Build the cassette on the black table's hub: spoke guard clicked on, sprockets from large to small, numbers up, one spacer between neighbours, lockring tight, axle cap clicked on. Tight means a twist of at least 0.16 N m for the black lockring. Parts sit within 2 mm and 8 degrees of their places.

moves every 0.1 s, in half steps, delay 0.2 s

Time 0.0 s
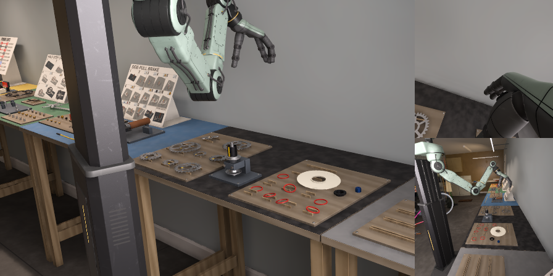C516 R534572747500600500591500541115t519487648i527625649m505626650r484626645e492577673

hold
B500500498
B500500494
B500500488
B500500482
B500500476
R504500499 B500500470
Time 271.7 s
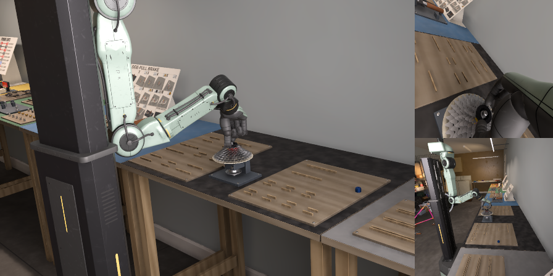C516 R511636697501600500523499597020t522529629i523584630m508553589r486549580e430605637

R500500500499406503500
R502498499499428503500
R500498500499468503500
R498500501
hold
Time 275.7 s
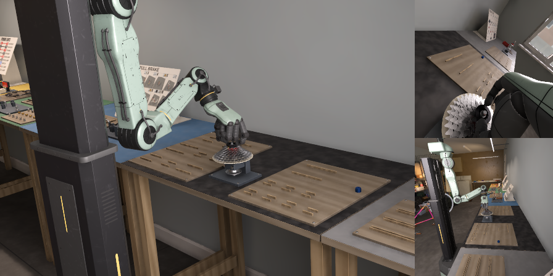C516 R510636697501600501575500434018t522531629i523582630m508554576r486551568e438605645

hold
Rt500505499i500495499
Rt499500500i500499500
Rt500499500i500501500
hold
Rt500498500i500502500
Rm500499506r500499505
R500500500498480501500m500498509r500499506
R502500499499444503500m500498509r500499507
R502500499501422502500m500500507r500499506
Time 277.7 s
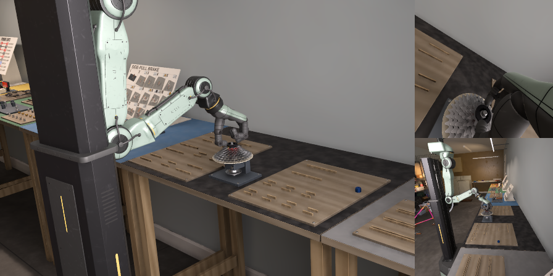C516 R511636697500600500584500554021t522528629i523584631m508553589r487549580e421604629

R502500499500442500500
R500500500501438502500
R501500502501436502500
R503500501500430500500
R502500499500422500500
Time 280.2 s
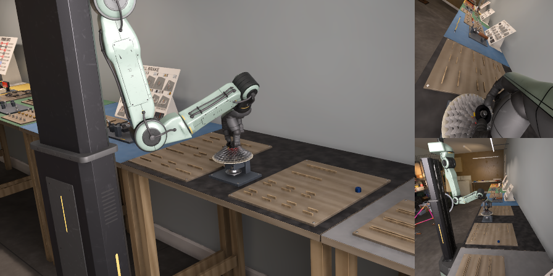C516 R511636697500600500483500598017t522530629i524581631m508553584r487549575e446604642

R499500498500576500500
R499500498501568497500m500500497r500501497
R499502498501566497500m500501497r500501497
R499500498501562497500
R500500500500558500500m500501498r500501498
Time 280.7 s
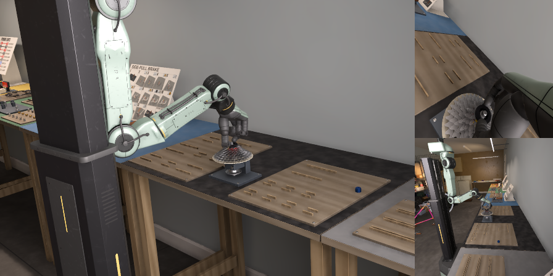C516 R511636697500600500553500585017t522531629i524581631m508553578r486550570e426605635

R500500500500556500500
R500500500499556498500
R500500500499556498500
R500500500500558500500
R500500500500558500500
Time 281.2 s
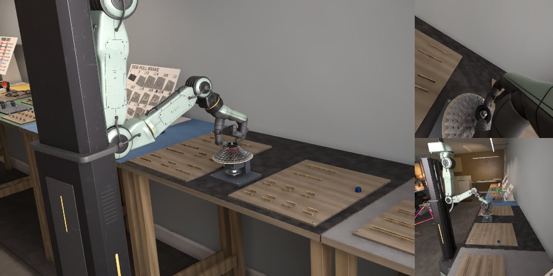C516 R511636697500600500590500543018t522531629i524581631m508554576r486551568e421604629

R500500500500560500500
R500500500500564500500
R500500500500568500500
R500502500500574500500
R501502502499582503500
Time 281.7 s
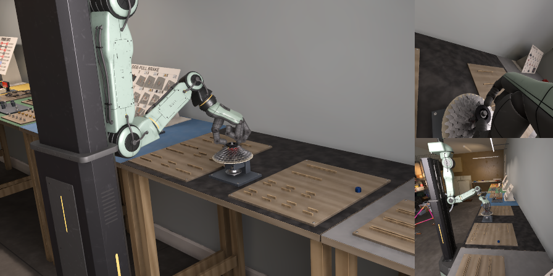C516 R510636697500600500600500492018t522530629i524581631m508554576r486551568e428605631

R501500502499576503500
R501500502498544501500
hold
hold
R500500500501500502500t503509497i501491497r500501500
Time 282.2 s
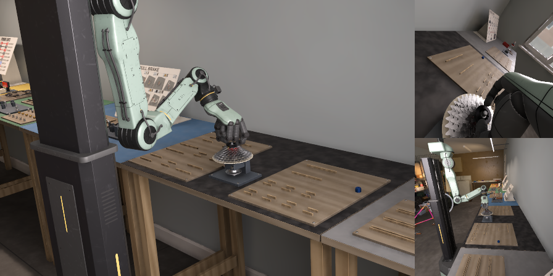C516 R510636697501600500576499435018t521530629i524581631m508554576r486551568e438605645

Rt501504499i500496499
Rt499500500i500501500r500499500
Rt499499500r500499500
hold
Rt500498500i500503500m500499502r500500502
Rm500499507r500499506
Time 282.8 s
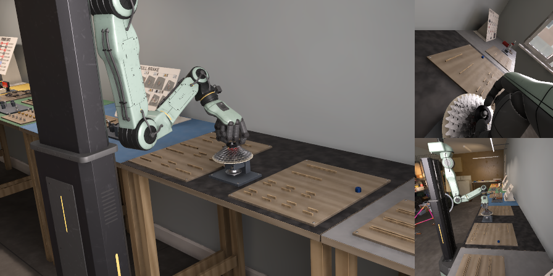C516 R510636697500600500575500434018t522530629i523581631m508554576r486551568e438605646

Ri499501499m500498509r500499506
R500500500500498500500t501500499m500499509r500499507
R500500500500472500500m500500506r500499506
R499502498500436500500m500501504
R499500498500420500500r500499503
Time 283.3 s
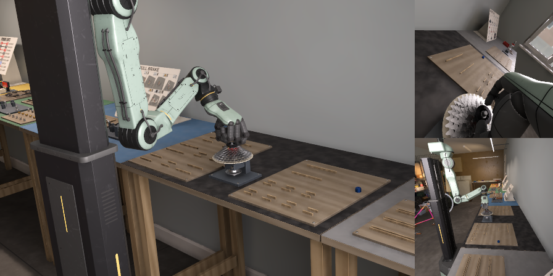C516 R511636697500600500578500437020t522528629i523584630m508552586r487549576e438605646

R499498498502422499500
R500500500502426499500
R502500499501432497500
R502500499501438497500
R500500500502440499500
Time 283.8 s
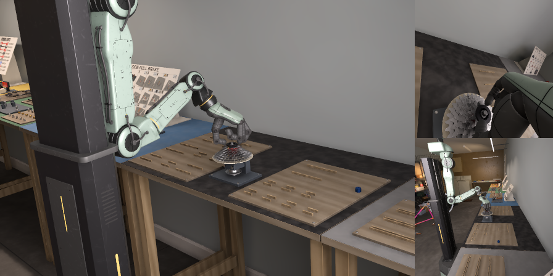C516 R510637697499600499600501502021t522529628i523584630m508553589r487548580e428605632

R500498500502442499500
R500498500502444499500
R502500499502444499500
R502500499502444499500
R500500500500444500500
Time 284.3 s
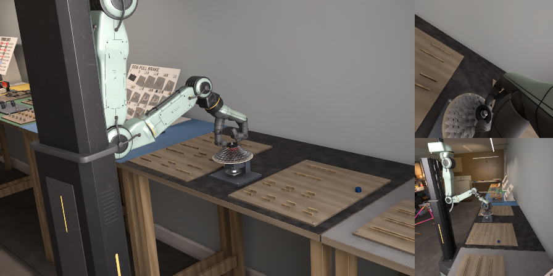C516 R511636697500600499583500555021t522529628i523584630m508553589r487548580e421604629

R500500500500440500500
R500500500501436502500
R502500499501434502500
R503500501501428502500
R503500501498422501500
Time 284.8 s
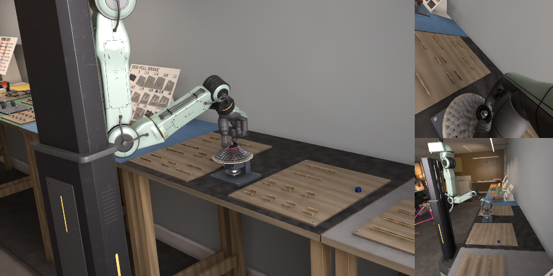C516 R511636697501600500539500592021t522529628i523584630m508553589r487548580e426605635

R502500499498416501500
R500500500499408503500
R500500500499418503500
R500498500499456503500
R500498500499488503500
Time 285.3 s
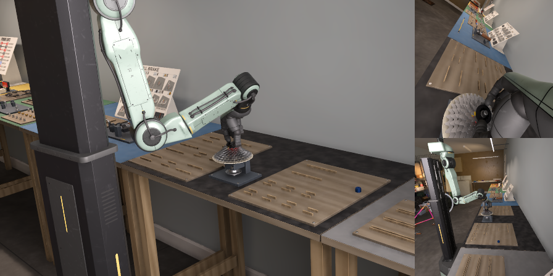C516 R511637697501600500470500595021t522529628i523584630m508553589r487548580e447604642

hold
hold
Rt500503500i500497500
Rt500505500i500495500
Ri501495500
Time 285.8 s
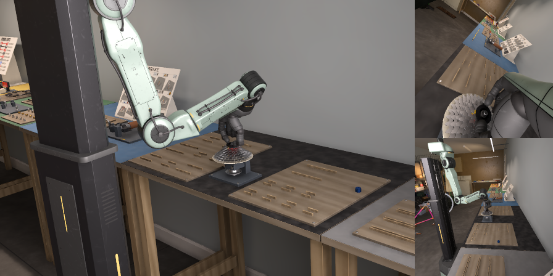C516 R511636697500600500452500587020t522529628i523583630m508553589r487548580e453603645

Rt500499500i500499500
Rt500503499i501496498m500500499r500500498
R500502500t500506497i501493496m500500496r500500496
R500502500500516500500t501508497i502491496
R500502500500554500500m500500496r500500496
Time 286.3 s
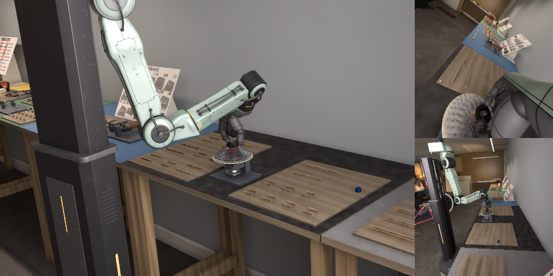C516 R511636697500600500452500588018t522530629i523582631m508553588r487548579e453603645

R499502498500584500500t501509498i501490497m500500496r500500497
R497502499500590500500m500500496r500500497
R497502499500586500500t501509497m500500496r500501497
R499502498499578498500
R500502500501570497500t502509497m500500497r500501497
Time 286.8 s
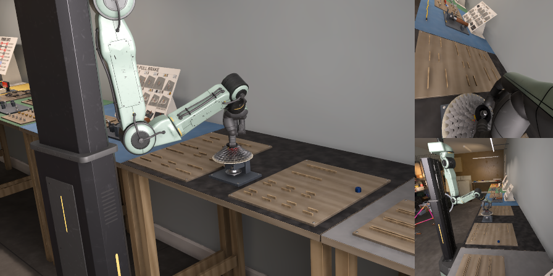C516 R511636697499600499511501599018t521530629i523581631m508553581r487548573e438605640

R500502500501568497500m500500497r500501497
R500502500500564500500
R500502500500558500500m500501498r500501498
R500502500499556498500
R498502501499556498500
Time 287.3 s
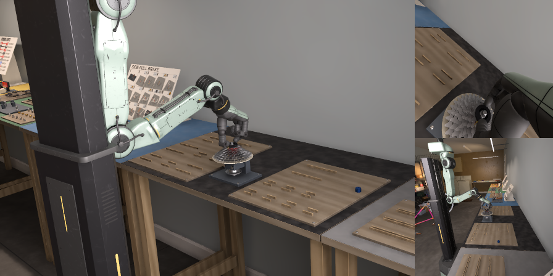C516 R511636697499600500565501576018t522530629i523581631m508553577r487550569e423605632

R498502501500556500500
R500502500500556500500
R500502500500556500500
R500502500500558500500
R501502502500562500500
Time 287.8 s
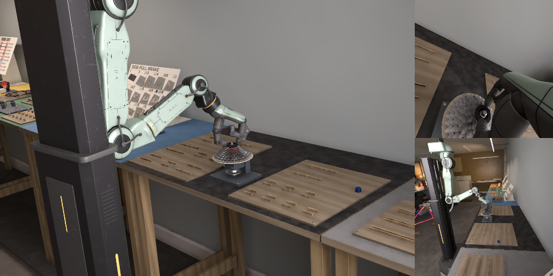C516 R511636697500600500595500532018t522530629i523581631m508554576r487551568e422604628

R501502502498566501500
R501502502498570501500
R501502502498580501500
R501502502501584502500
R501502502501558502500
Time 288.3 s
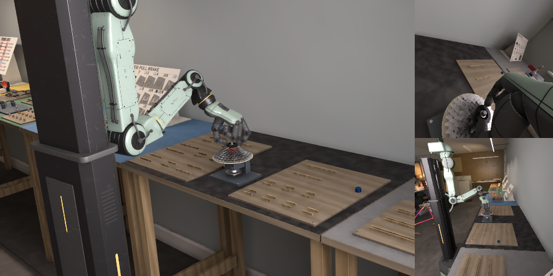C516 R510636697501600500596500471018t522530629i523581631m508554576r487551568e431605635

R503502501499524503500
hold
hold
R500500500500500500500
hold
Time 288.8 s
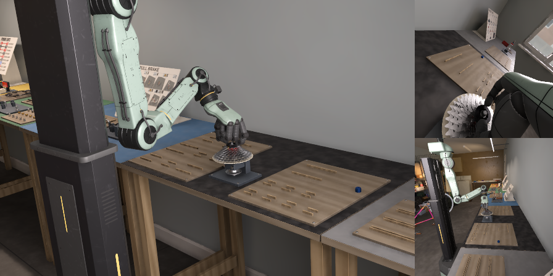C516 R510636697501600500575500434018t521530629i523581631m508554576r487551568e438605646

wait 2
Rt502507498i501494498r500501500
Rt500502499i500498499r500501500
Rt500499500i500501500r500499500
Rr500499500
Rt500498500i500502500
Ri499503500m500499504r500499504
Rt501499500i500502500m500498508r500499506
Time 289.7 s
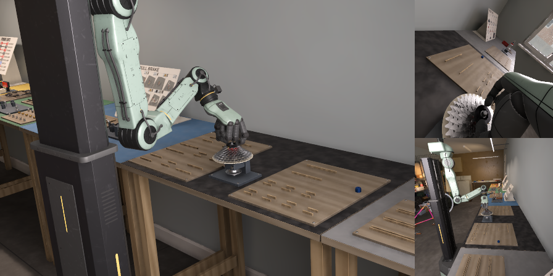C516 R510636697501600501575500434019t521530629i523582631m508554576r487550568e438605646

Rt501500500m500498509r500498507
R500500500500492500500i500500499m500500507r500499507
R502502499498460501500m500501505r500500505
R502502499498432501500r500500504
R499500498500424500500m500500502
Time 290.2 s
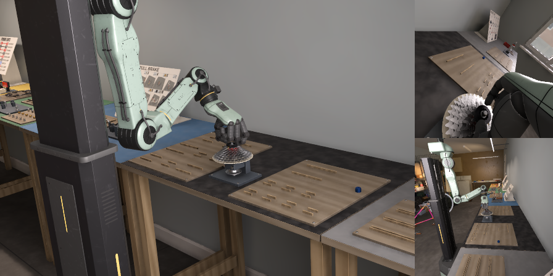C516 R510636697500600500579500439021t522528629i523584631m508552587r487548577e438605645

R499498498502426499500
R500500500502430499500
R501500502502434499500
R501500502502438499500
R500500500502442499500
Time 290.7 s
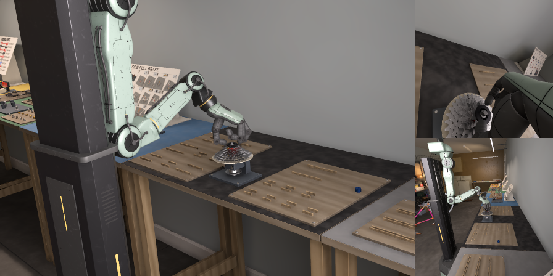C516 R510637697499600499600501503021t522528629i522584630m508552589r487548580e427605631

R499498498502444499500
R500498500502444499500
R502500499502444499500
R502500499502444499500
R502500499502444499500
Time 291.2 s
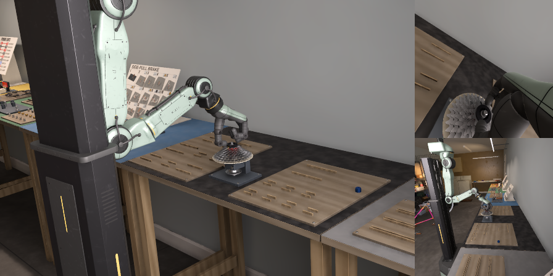C516 R510636697500600499583501555021t522528629i522584630m508552589r487548580e421604629

R501500502500440500500
R500500500501438502500
R502500499501436502500
R502500499500428500500
R501500502498420501500
